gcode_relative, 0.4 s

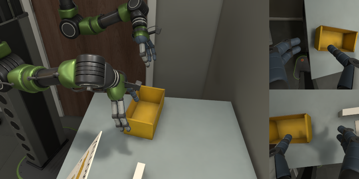R 574 -108 979, 30 14 -94, 15 -98 -10, 115, tips 0 -66 146, 12 65 147, -12 66 147. L 523 187 1005, 40 -13 -91, 14 -97 20, 66, tips 0 42 141, 12 -41 142, -12 -41 142. Base. Camera 818 -578 1476, -35 72 -61, 90 43 -1

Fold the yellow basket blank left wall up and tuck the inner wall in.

T1 G91 G1 X-1.8 Y-11.6 Z14.3 A4.0 B-1.7 C-0.6 S114.4
T2 G91 G1 X-0.2 Y-0.8 Z0.7 A0.0 B0.0 C0.0 S65.6
